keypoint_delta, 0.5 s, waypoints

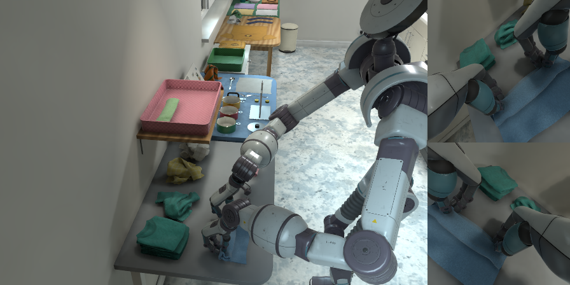R 38 1123 1110, 18 98 -3, -98 18 0, 0, tips 21 48 154, 30 66 156, 6 64 155. L 12 1127 949, 18 98 -4, 92 -18 -34, 1, tips 21 -44 154, 30 -66 155, 5 -64 155. Base. Camera 1892, -1 56 83, 100 1 0

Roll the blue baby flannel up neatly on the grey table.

R517488497472506504471501504t501512496i499490497m500497499 L519488497466506505473500502t501487496i499507498m500503498 B500500500
